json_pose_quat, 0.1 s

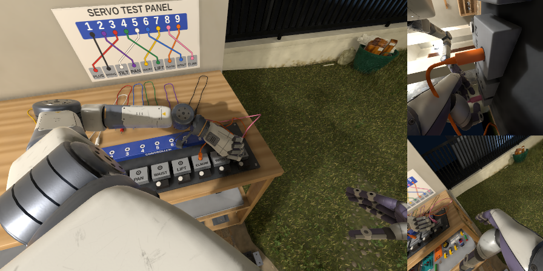R 426 -143 106, -21 82 -53, 98 15 -15, 96, tips 15 -12 123, 21 106 124, 4 106 125, -13 107 122, -28 104 102. L 457 178 45, 76 -42 -50, 46 89 -5, 11, tips 17 -29 106, 17 -66 108, 6 -43 73, -10 -41 63, -22 -40 57. Base. Head 40 50. Camera 110 49 525, 49 41 -77, 64 -77 0
{"right": {"position": [0.426, -0.143, 0.106], "rotation": [0.407, -0.596, -0.640, -0.262], "gripper": 0.096, "thumb": [0.015, -0.012, 0.123], "index": [0.021, 0.106, 0.124], "middle": [0.004, 0.106, 0.125], "ring": [-0.013, 0.107, 0.122], "little": [-0.028, 0.104, 0.102]}, "left": {"position": [0.457, 0.178, 0.045], "rotation": [0.480, 0.193, 0.844, -0.142], "gripper": 0.011, "thumb": [0.017, -0.029, 0.106], "index": [0.017, -0.066, 0.108], "middle": [0.006, -0.043, 0.073], "ring": [-0.010, -0.041, 0.063], "little": [-0.022, -0.040, 0.057]}, "base": [0.000, 0.000, 0.000], "head": [0.696, 0.874]}

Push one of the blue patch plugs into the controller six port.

{"left": {"position": [0.452, 0.181, 0.065], "rotation": [0.475, 0.189, 0.848, -0.140], "thumb": [0.018, -0.029, 0.106], "index": [0.017, -0.066, 0.107], "middle": [0.006, -0.043, 0.074], "ring": [-0.010, -0.041, 0.065], "little": [-0.021, -0.039, 0.059]}, "head": [0.694, 0.873]}
